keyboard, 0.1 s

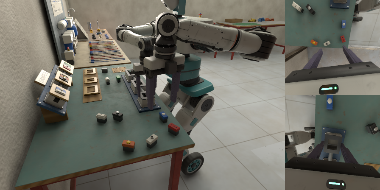R 18 436 801, 0 100 0, -96 0 -28, 71. L 69 319 522, 0 100 0, 88 0 47, 88. Base. Camera 508, 0 49 87, 100 1 0

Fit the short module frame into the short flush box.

R> f2 x10
